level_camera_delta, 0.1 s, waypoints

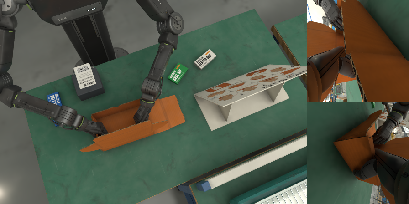R -239 1105 188, 6 85 -52, 95 11 29, 7, tips 11 32 103, 17 52 105, 4 51 105, -11 52 102, -23 53 92. L -34 1112 246, 32 84 -44, 80 1 60, 0, tips 13 -31 103, 17 -41 104, 4 -42 103, -10 -42 100, -23 -47 91. Base. Camera 1927, 0 95 30, 100 0 0

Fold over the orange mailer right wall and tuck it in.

R496516496498499499493t502506498i500498499m500497499r500500500l500500500 L502516500503500500500t504473486i500512493m500503498r500500500l500501500 B500500500
